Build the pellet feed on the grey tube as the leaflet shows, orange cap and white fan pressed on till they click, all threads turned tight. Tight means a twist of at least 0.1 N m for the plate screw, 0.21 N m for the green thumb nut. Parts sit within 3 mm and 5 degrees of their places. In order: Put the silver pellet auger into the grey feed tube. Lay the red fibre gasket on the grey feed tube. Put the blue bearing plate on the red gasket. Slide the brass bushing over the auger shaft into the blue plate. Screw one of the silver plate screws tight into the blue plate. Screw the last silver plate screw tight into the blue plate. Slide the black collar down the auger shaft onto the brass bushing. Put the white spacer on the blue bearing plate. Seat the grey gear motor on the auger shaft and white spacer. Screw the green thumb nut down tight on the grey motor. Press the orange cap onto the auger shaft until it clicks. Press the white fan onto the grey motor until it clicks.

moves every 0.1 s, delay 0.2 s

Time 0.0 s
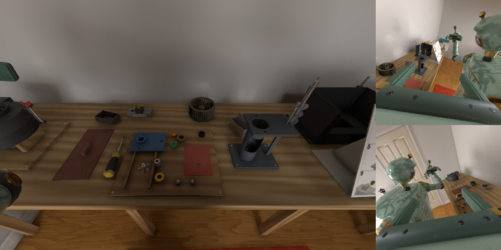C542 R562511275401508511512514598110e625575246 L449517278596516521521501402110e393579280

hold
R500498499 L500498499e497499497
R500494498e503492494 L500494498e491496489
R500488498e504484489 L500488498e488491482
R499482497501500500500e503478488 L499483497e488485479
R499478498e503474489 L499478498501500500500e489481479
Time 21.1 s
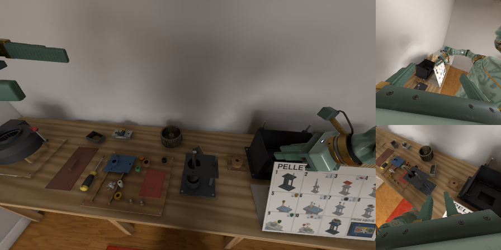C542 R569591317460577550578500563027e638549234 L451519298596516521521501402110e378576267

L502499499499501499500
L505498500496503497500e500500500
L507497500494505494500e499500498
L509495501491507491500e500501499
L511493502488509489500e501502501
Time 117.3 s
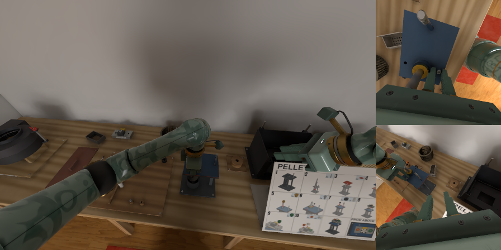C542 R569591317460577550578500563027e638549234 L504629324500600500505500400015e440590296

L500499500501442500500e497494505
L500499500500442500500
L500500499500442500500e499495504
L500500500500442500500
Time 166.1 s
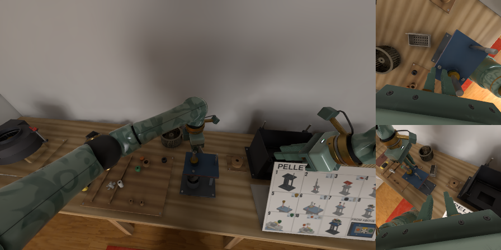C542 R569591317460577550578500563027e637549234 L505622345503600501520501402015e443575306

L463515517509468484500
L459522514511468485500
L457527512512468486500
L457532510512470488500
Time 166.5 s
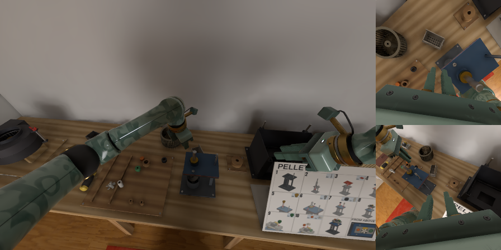C542 R569591317460577550578500563027e638549233 L494623351520597515557501418015e426583300

L459535509513472491500
L463540508513474493500e482524461
L467543509512477495500e493524465
L476545511510481497500
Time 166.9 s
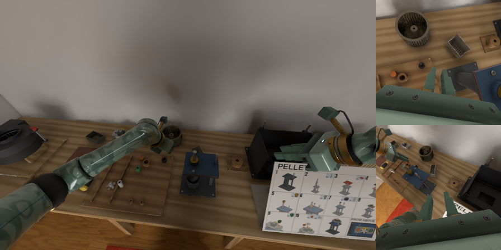C542 R569591317460577550578500563027e638549234 L475636356524588542587500451015e409593285

L486543513508486498500
L494533512506491499500
L499521508503495500500
L501510503501498500500
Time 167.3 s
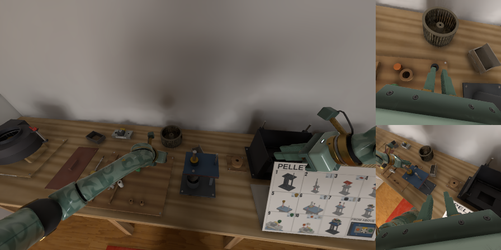C542 R569591317460577550578500563027e638549234 L464654361514579560597500477015e409602274

hold
hold
L500500500
hold
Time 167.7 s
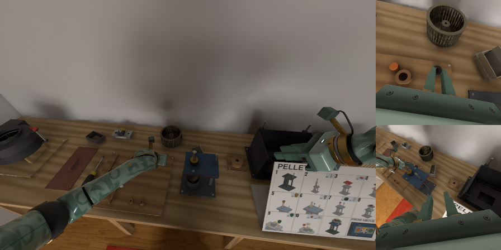C542 R569591317460577550578500563027e638549234 L464660363512577563598500481015e412604273

hold
hold
L500500500500500500529
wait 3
L500503501
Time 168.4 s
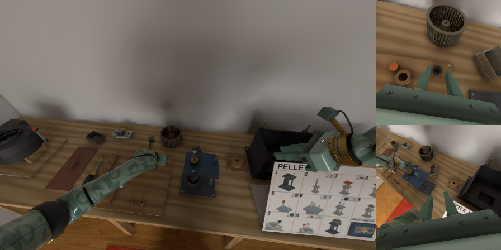C542 R569591317460577550578500563027e638549234 L464660363512577563598500481044e412604273

L500509503
L501517506
L502524509
L502523510
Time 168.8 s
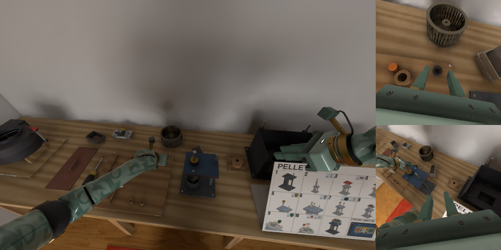C542 R569591317460577550578500563027e638549234 L464662364512577563598500481044e413604274

L502517508
L501510504
hold
L499500500
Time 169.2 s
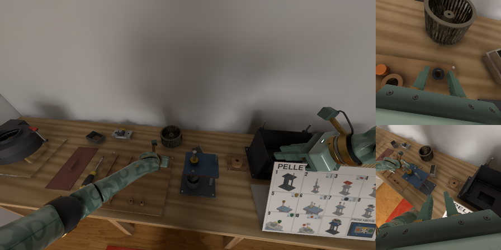C542 R569591317460577550578500563027e638549234 L465671367512577562598500481044e419604277

hold
L500500500
hold
L500500500500500500481
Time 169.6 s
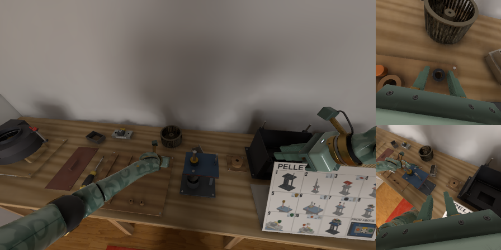C542 R569591317460577550578500563027e638549234 L465672368512577563598500481044e420604277

hold
L500499499
hold
hold
hold
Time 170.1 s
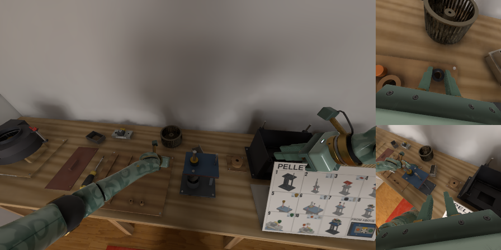C542 R569591317460577550578500563027e638549234 L465672368512577562598500481029e420604277

L500493500
L500484500
L501470499500501500500
L502458499
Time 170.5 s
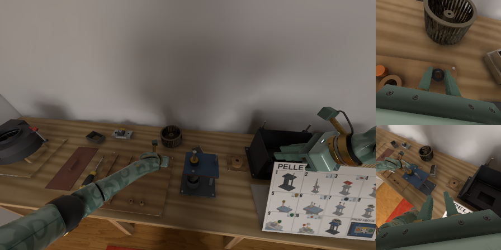C542 R569591317460577550578500563027e638549234 L465670368512577562598500481029e420604277

L504450497500502500500e485493500
L507446494500503500500e487493501
L511445491500504500500e489493504
L514447489500505500500e493492507
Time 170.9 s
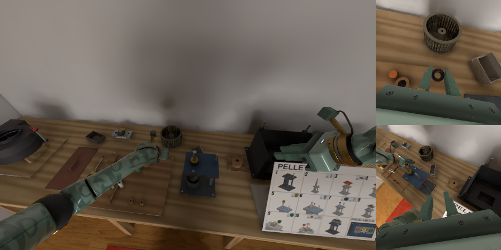C542 R569591317460577550578500563027e638549234 L466652367513577562598500479029e414602277

L519449486500505500500e497493508
L522450484500506500500e502493509
L525454480500507500500e506495510
L529456478500507500500e510496511
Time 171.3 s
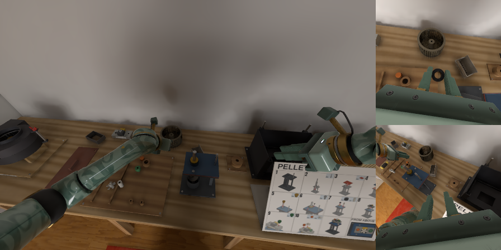C542 R569591317460577550578500563027e638549234 L473630361517577562596500473029e410598279

L533461475499508500500e515497512
L535464472499509500500e519497513
L538469469500510500500e522499512
L539474469500510500500e525500511
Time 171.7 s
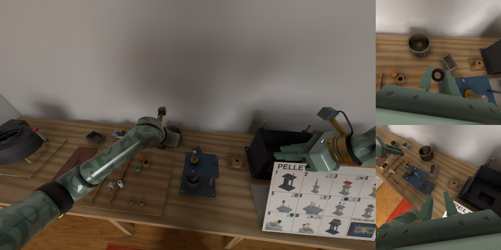C542 R569591317460577550578500563027e638549234 L485612352524577559593500462029e414597284

L538484470500510500500
L534494472500509500500
L523504481500507500500
L511509491500504500500
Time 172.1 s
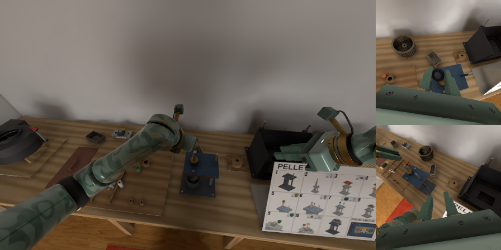C542 R569591317460577550578500563027e638549234 L502603339532577555586501449029e423597288

L503507497500502499500
L500503498
hold
hold
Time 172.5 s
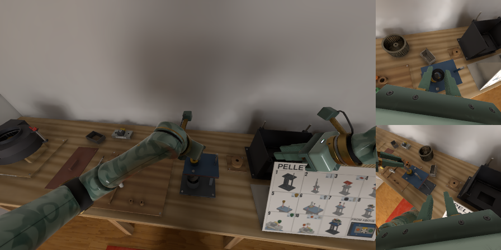C542 R569591317460577550578500563027e638549234 L506606336535577553583500445029e426598287

hold
L500504500
L499509501
L499514500
L499518500
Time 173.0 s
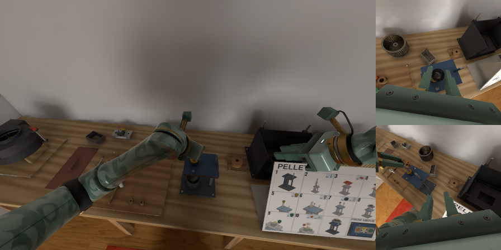C542 R569591317460577550578500563027e638549234 L506607335535577553583500445029e426598287

L500524499e496508489
L500527499e496508488
L500522499e497506491
L499514500
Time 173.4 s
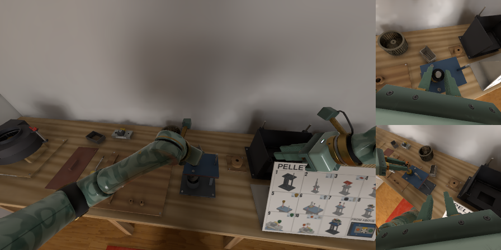C542 R569591317460577550578500563027e638549234 L506615336535577553583500445029e424601284

L500506499
L500502499
L500501499499500500500
hold
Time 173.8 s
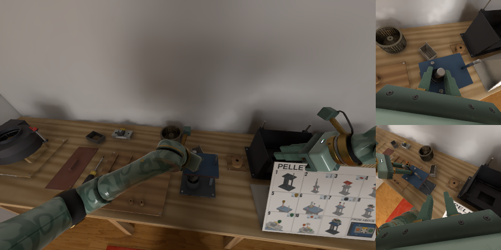C542 R569591317460577550578500563027e638549234 L506622336535577554583501445029e423602281

hold
L500501499499500500513
hold
L500500500500500500500
hold
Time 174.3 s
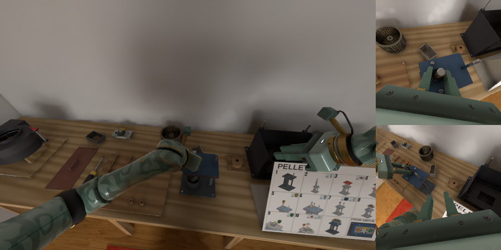C542 R569591317460577550578500563027e638549234 L506622336535577553583500445040e423602281

hold
hold
L498493497
L496487493
L491486487500497500500
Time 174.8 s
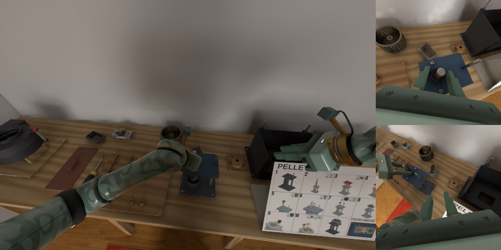C542 R569591317460577550578500563027e638549234 L506622336535577553583500445042e423602281

L486490480499493501500
L477503472498489501500
L469516467498486501500e485516466
L461524468499484501500
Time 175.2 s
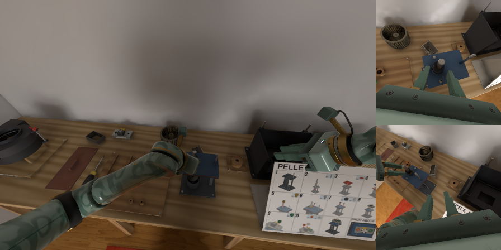C542 R569591317460577550578500563027e638549234 L502617329531578555587500450042e422603280

L456527473498484501500
L452527479498485501500
L449526485498486501500
L446524491498486501500
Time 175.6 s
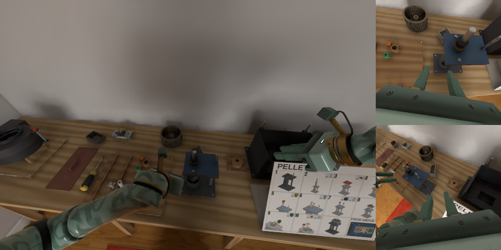C542 R569591317460577550578500563027e638549234 L485627316518579558596500471042e412608265

L445522496498486501500
L444519500498487500500
L444517504498488500500
L444516509498488501500
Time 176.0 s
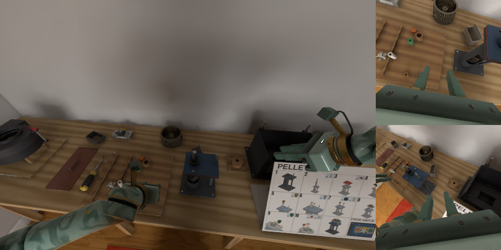C542 R569591317460577550578500563027e638549234 L462637313506581559600500491042e395602254

L445516513498488501500
L446516516499489500500
L448516518499489500500
L454519520499490500500
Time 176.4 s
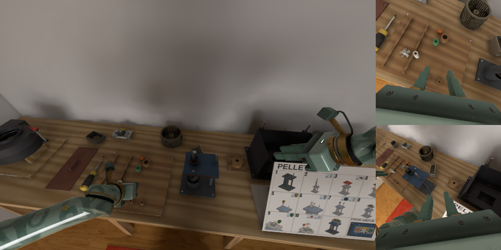C542 R569591317460577550578500563027e638549234 L438644317496582557600500508042e380589249

L462521520499491500500
L476519516499494500500
L489515510499496500500
L497508504
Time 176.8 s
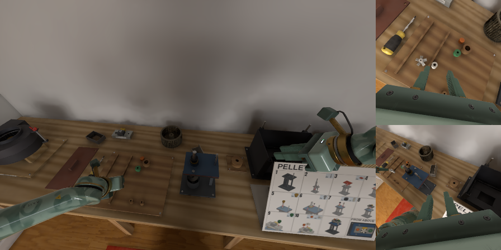C542 R569591317460577550578500563027e638549234 L419653325488583554598500522042e375582250

hold
hold
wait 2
L500507502500500501492
L499514505
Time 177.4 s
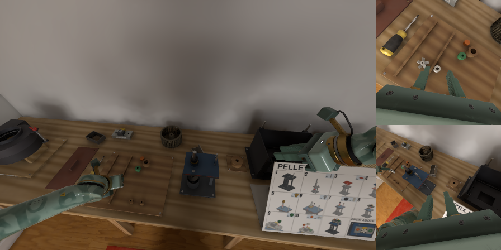C542 R569591317460577550578500563027e638549234 L418656327487583554597500524042e376584250

L498522508501500500500
L498525510
L498522508e511514501
L499515505
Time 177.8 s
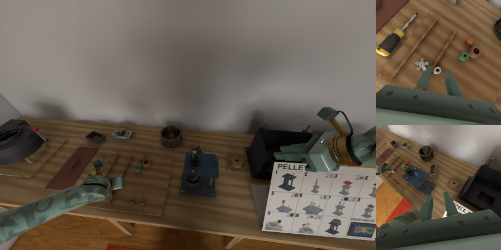C542 R569591317460577550578500563027e638549234 L417661329486583554597500524034e379587251

L499507502
hold
L500500500
hold
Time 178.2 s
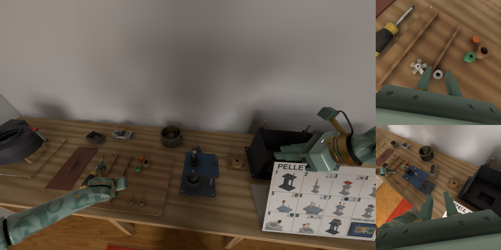C542 R569591317460577550578500563027e638549234 L417668332487583554597500524034e382591252

L500500500500501500481
L500499500
L500499500500500500500
hold
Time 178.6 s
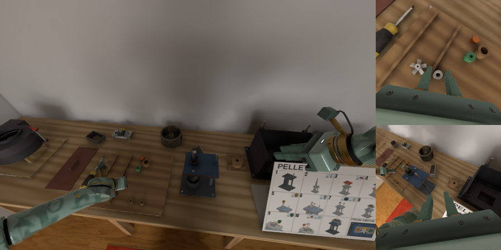C542 R569591317460577550578500563027e638549234 L417668332487583554597500523019e382591252

L500500500500500500495
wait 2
L500499499
hold
L500498500
L500493500
L500485500
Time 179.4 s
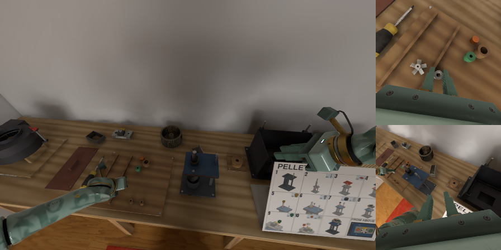C542 R569591317460577550578500563027e638549234 L417668332487583554597500523019e382591252

L502472499500501500500
L506460499500504500500
L513454499500506500500
L520452499500507500500
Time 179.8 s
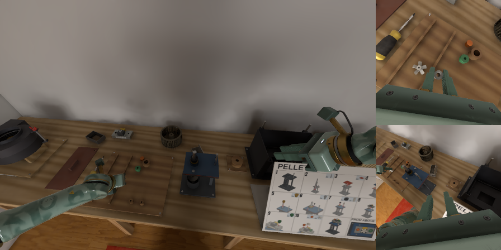C542 R569591317460577550578500563027e638549234 L417659332488583555598500522019e380588252

L527452499500508500500
L531455499499509500500
L536458499499510500500
L540460499500511500500
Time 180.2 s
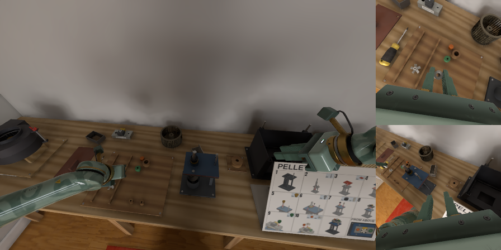C542 R569591317460577550578500563027e638549234 L427639331493583556599500511019e375581254

L542463499500511500500
L544466499500511500500
L546469500500511500500
L547471500500511499500e532516529
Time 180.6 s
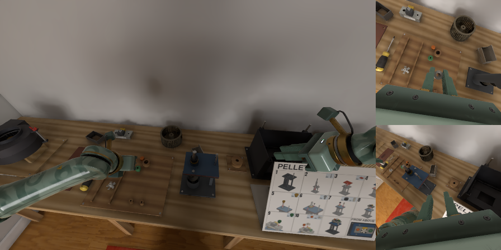C542 R569591317460577550578500563027e638549234 L444623331502583555600501496019e380583262

L549473500500511499500
L550475500501511500500
L552477500501511500500
L552479500500511500500
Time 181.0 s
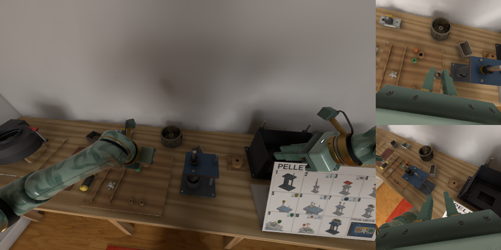C542 R569591317460577550578500563027e638549234 L464610331511583554598500480019e392589275

L553481500500512500500e544501528
L553484501500512499500e545500523
L554487501500512499500e545498520
L554489501500512500500e544496517
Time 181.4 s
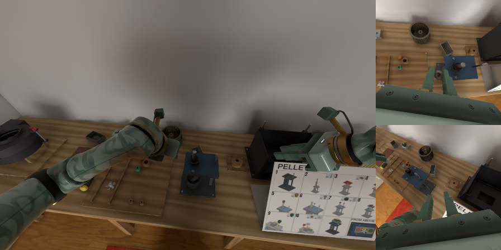C542 R569591317460577550578500563027e638549234 L487602331520583552593501463019e411590289

L554492501500512500500e543496513
L555496501500513499500e541497509
L552502502500513499500e536499504
L545507502501512499500
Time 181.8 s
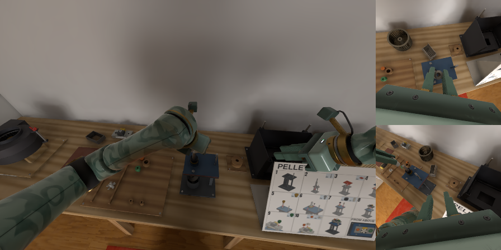C542 R569591317460577550578500563027e638549234 L510598332528584547585501447019e430588297

L530511502501509499500
L515512501500506499500
L504508500500504499500
hold
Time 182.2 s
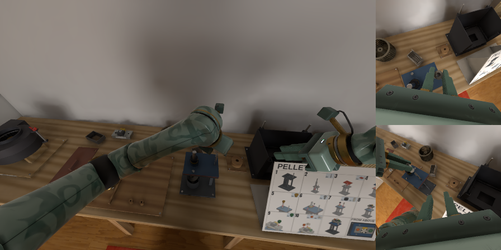C542 R569591317460577550578500563027e637549234 L527602333535583542576501435019e443587298

hold
hold
hold
L499504500
L499509500
